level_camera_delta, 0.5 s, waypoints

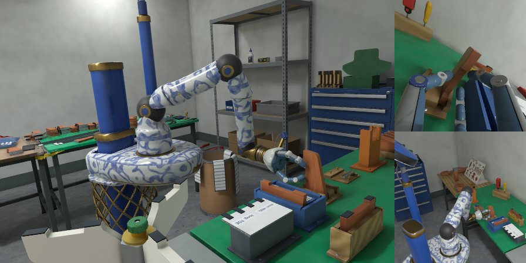R 319 339 840, 59 9 -80, -81 0 -59, 33, tips 0 -25 145, 21 12 145, -21 12 145. Base. Camera 431, -2 22 98, 100 8 0

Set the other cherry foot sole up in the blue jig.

R506501492500498500469t500517496i482490494m518489494 B500500500
